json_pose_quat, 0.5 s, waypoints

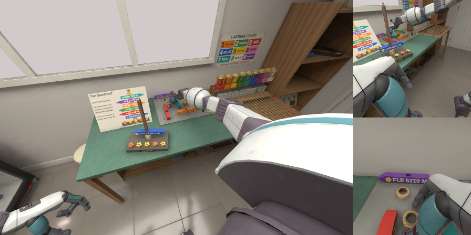R 881 -593 41, 28 37 -89, 80 -61 -1, 34, tips 21 20 153, 21 96 155, 9 54 93. L 390 199 189, -44 -23 -87, -47 88 1, 35, tips 21 -20 153, 21 -96 154, 9 -55 93. Base. Head -39 44. Camera 120 -51 751, 56 -46 -70, -63 -77 0
{"right": {"position": [0.881, -0.593, 0.041], "rotation": [0.109, -0.871, -0.430, -0.212], "gripper": 0.034, "thumb": [0.021, 0.020, 0.153], "index": [0.021, 0.096, 0.155], "middle": [0.009, 0.054, 0.093]}, "left": {"position": [0.390, 0.199, 0.189], "rotation": [0.251, 0.237, -0.937, 0.058], "gripper": 0.035, "thumb": [0.021, -0.020, 0.153], "index": [0.021, -0.096, 0.154], "middle": [0.009, -0.055, 0.093]}, "base": [0.000, 0.000, 0.000], "head": [-0.686, 0.769]}

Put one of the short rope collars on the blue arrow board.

{"right": {"position": [0.883, -0.592, 0.035], "rotation": [0.107, -0.871, -0.430, -0.213], "thumb": [0.021, 0.021, 0.153]}, "left": {"position": [0.389, 0.198, 0.190]}}
